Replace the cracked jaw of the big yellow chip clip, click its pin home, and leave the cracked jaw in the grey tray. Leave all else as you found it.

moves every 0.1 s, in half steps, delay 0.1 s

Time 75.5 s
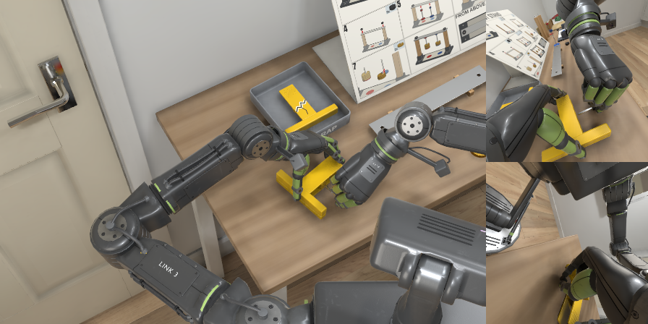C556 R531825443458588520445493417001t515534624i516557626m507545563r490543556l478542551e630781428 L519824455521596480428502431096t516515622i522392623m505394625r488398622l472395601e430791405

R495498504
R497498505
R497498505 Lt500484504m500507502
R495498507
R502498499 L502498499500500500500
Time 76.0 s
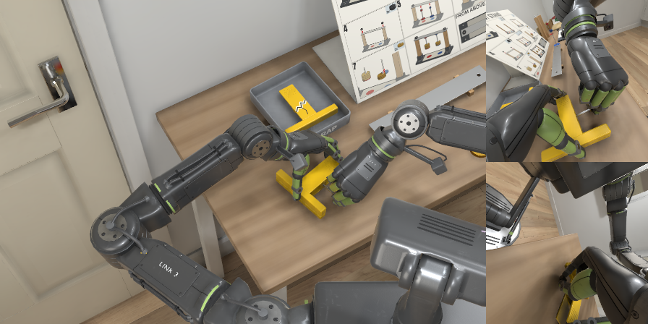C556 R530825445458588520445493417001t516535624i516557626m507545563r490543556l478542551e628782429 L519824455521596480428502431096t515516622i522392623m504394626r488398622l472395601e430791405

hold
hold
hold
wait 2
R503500497t500512496
R505500496
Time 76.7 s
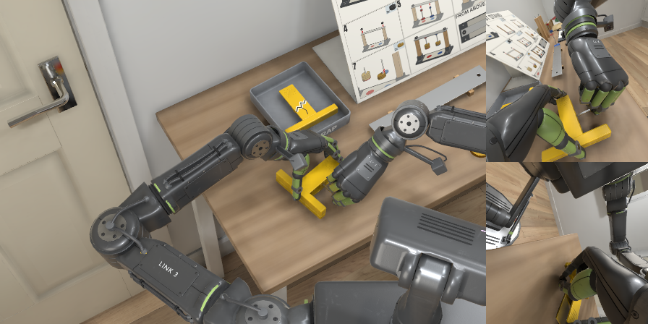C556 R530825445458588520445493417001t516535624i516557626m507545563r490543556l478542551e629782429 L519824455522596481428503431096t515516621i522393624m504395626r488398622l472395601e430791405

hold
hold
R500500497t501510497i502489496
Rt500506498i501492497
Rt500504499i501493498m500500501r500499501
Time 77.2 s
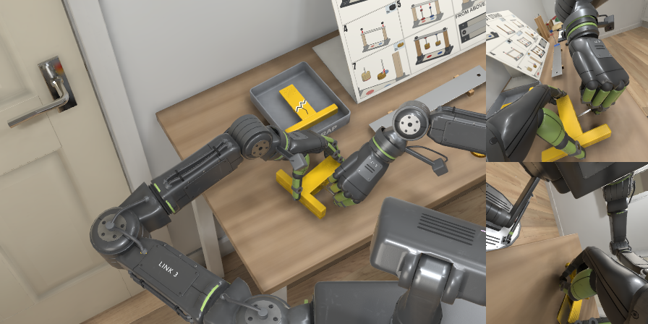C556 R531826444458588520445493417001t515535624i516557626m507545563r490543556l478542551e629782428 L519824455522596481428503431096t515516622i522393624m504395626r488398622l472395601e430791405

Rm500500502r500499502l501499501
R503498497m500500503l501499502
R506498495t501506498i501494498r500500502
R508498491
R510496490
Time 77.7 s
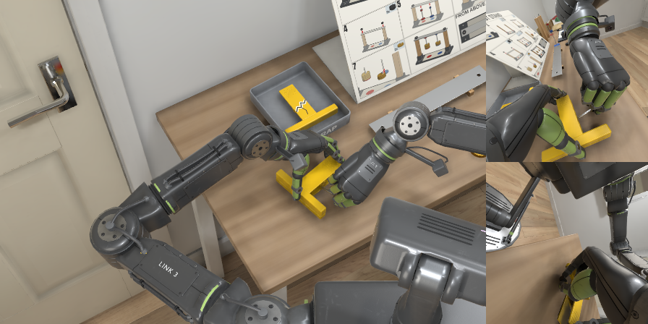C556 R531826444458588520445493417002t515533624i516556626m507545566r490542558l479541553e630782428 L519824455522596481428503431096t515516622i522393624m504395626r488398622l472395601e430791405

R508496491
R506498492
hold
hold
R502498499
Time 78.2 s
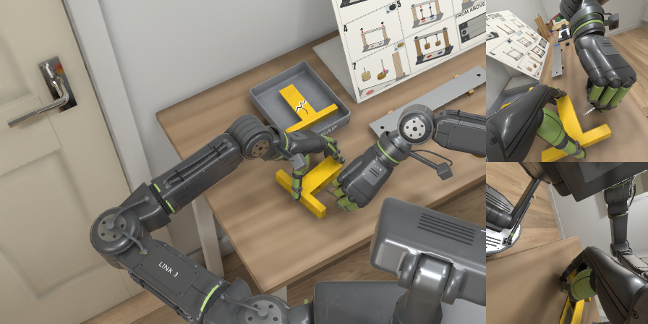C556 R533826442458588520445493417002t515533624i516557626m507545566r490542559l479541553e632782427 L519824455522596481428503431096t515516622i522393624m504395626r488398622l472395601e430791405

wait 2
R500496500501506502500t501508498i501492498
R496494501501516502500m500500499r500500499l500500499
R494494502501520502500i501492497
R494496502501516502500m500500498
R495498504503508500500t502508498r500501499l500501499
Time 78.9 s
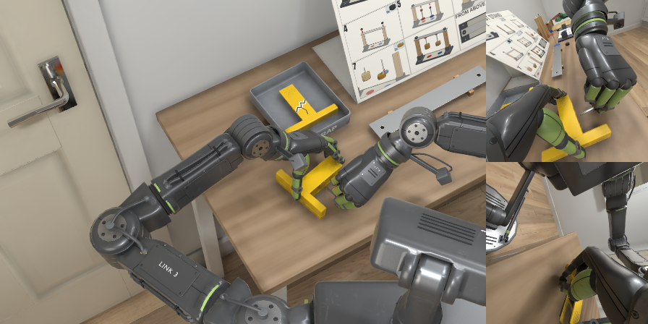C556 R531825443459588525437493423002t515534624i516556626m507545565r490542558l478541553e633780427 L519824455522596481428503431096t515516622i522393624m504395626r488398622l472395601e430791405

R495498504
R495498504
R497498505
R497498505
R495498504
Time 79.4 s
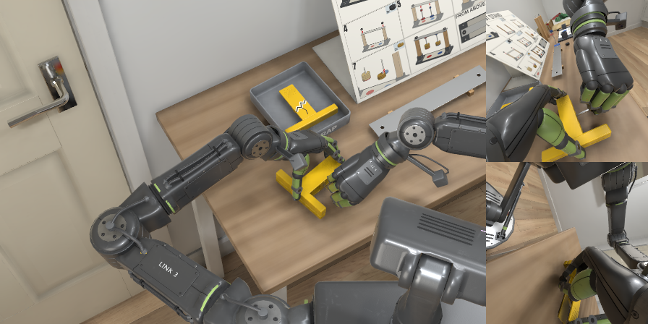C556 R530825445460588527435494424002t515533624i516556626m507545564r490543557l478542552e632780427 L519824455522596481428502431096t515516622i522393624m504395626r488398622l472395601e430791405

R495498504
R497498505
R495498507e494496502
R495498507e494496502
R494498505e494500502
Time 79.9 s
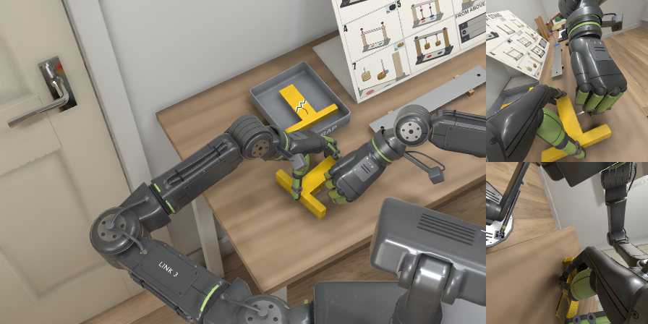C556 R528825446460588527435494424002t516534624i516556626m507545564r490543557l478542552e630780428 L519824455522596481428502431096t515516621i522393624m504395626r488398622l472395601e430791405

R494498505e494502502
R502498499t500510497i502491497r499500499 L502498499t502483504i498512503m500506500
Rt499512496i502489496m500500499
Rl500500499
hold
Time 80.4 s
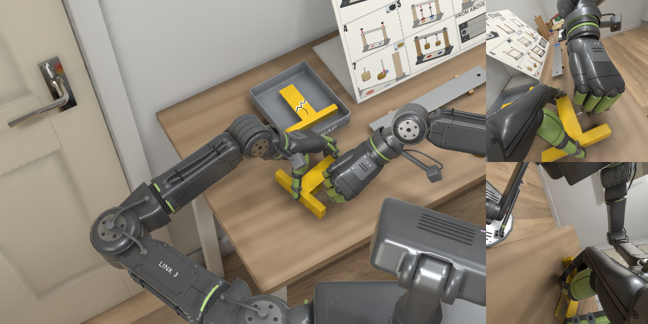C556 R528825447460588527435494424001t516534624i516556626m507545564r490543556l478542552e630780428 L519824455521596480428502431096t516515622i521392623m504394626r488398622l472395601e430791405

hold
hold
Ri502490497 Lt500486504i500512504m500507501
Rt500505499i501495499 Lt500493502i500506502m500503501
Rt500499500i499500500 Lt500499500i500500499m500499500
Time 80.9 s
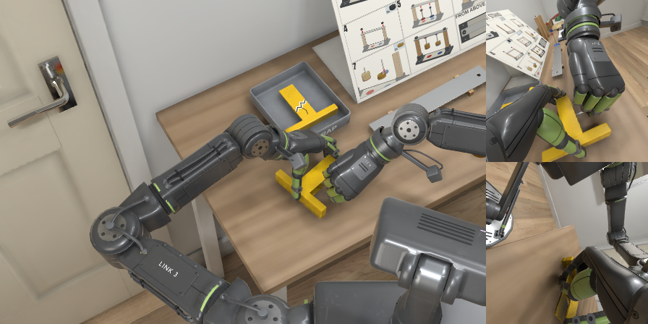C556 R528825447460588527435494424002t516534624i517557626m507545563r489543556l478542551e630780428 L519824455522596480428502431096t516517621i521393624m503394626r488398622l472395601e430791405

Rt500497500i499502499 Lt500501500i500497498m500497499r500497500l500498498
Rt500496500i499504499 Lt500503499i500492496m500495497r500495500l500495497
Rt499493500i499510499m500499503r500499502l501499502 Lt500507496i500487492m500491494r500489496l500492494
Rt499493500m500498504r501497504l500499503 Lt500506496i500486491m501495497r500491496l500496498
Rt500498500i500505500m500499507r500498506l501498506 Lt500501498i500493495
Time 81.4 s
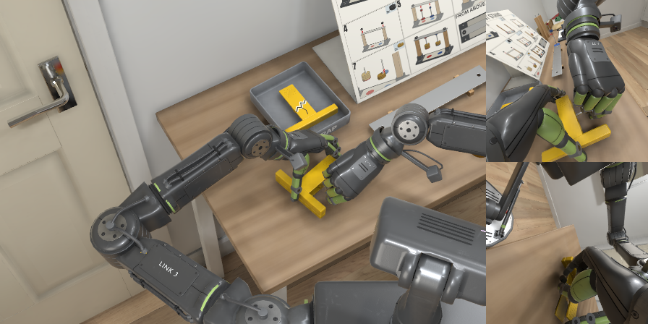C556 R528825447460588527435494424013t515527624i515565625m507544566r490541558l478541553e630780428 L519824455522596480428502431096t516524618i520384619m503386621r488389619l472388597e430791405

Rt500501500r500499503 Lt499497501i501502501
Rr500500502l500500503 Lt499496501i501504501
Rm499500502r500500502l500500502 Li501502500l499499499
Rm499500502 Li500500499
Rm500500502r500500502l501499502 Li500498498
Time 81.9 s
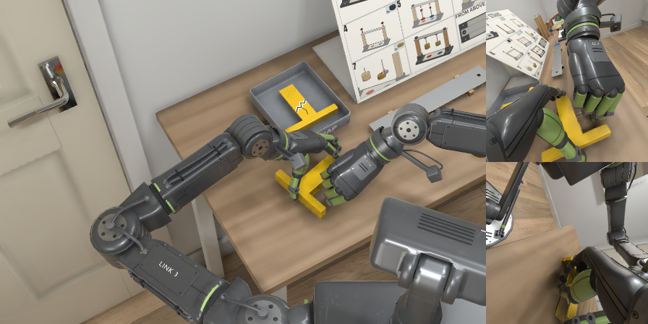C556 R528825447460588527435494424012t515528624i516567625m506543571r490540563l478540558e630780428 L519824455521596480428502431096t515520619i521390622m504386621r488387618l473392599e430791405

R505494496m500500502r500500502 L502492499i500497498l499497498
R506486492m500500502r500500502 L502484499i500496497
R511474488r500500502 L502472499i500496497
R517464489 L503464497i500496497
R525466483 L502468496501494502500i500496497
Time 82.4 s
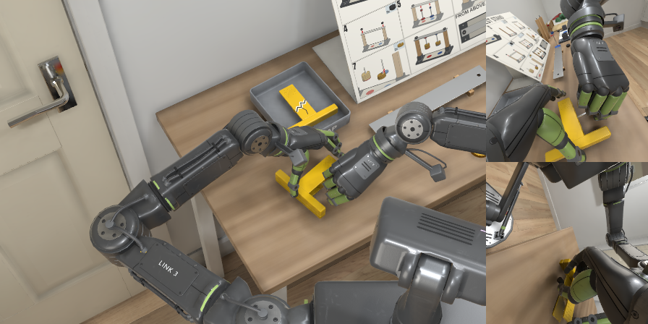C556 R530820445460588527435494424012t515528624i516567625m506543574r490540566l479539559e632778427 L519819455522596480428502431096t515520619i521390623m504387621r488387618l472389597e430789406

R531480472 L502478496504482505500i500497497
R543490457e545488476 L503486495506470508500
R554490446e556484467 L505490493506458511500i500498498
R562488437 L505490493507450512500
R567490430 L506488492507448512500
